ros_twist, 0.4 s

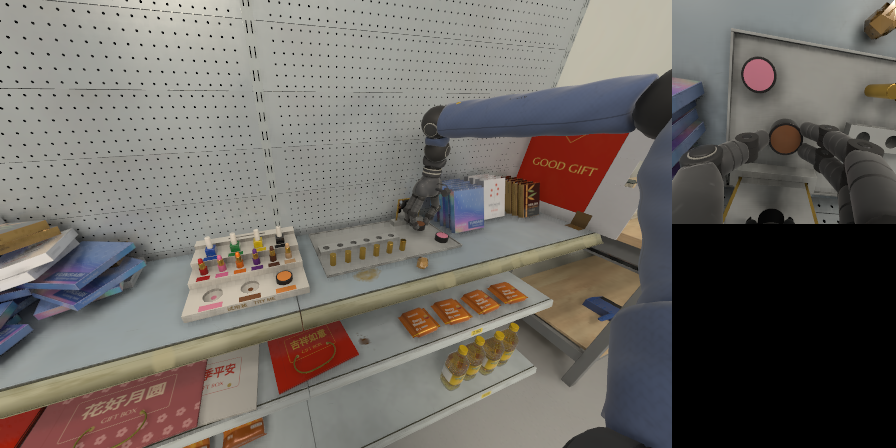R 763 -576 53, 0 4 -100, -10 99 4, 37, tips 0 -30 176, 15 30 178, -15 29 178. Base. Head -18 28. Camera 142 -36 451, 84 -27 -47, -31 -95 0

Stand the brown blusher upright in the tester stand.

twist: {linear: {x: -0.005, y: 0.025, z: 0.024}, angular: {x: 0.00, y: 0.00, z: 0.00}}
gripper: {position: 0.022}
thumb: {thumb_x: 0.000, thumb_y: 0.000, thumb_z: 0.000}
index: {index_x: 0.000, index_y: 0.000, index_z: 0.000}
middle: {middle_x: 0.000, middle_y: 0.000, middle_z: 0.000}
cmd_vel: {linear: {x: 0.000, y: 0.000}, angular: {z: 0.000}}
head: {pan: 0.00, tilt: 0.00}
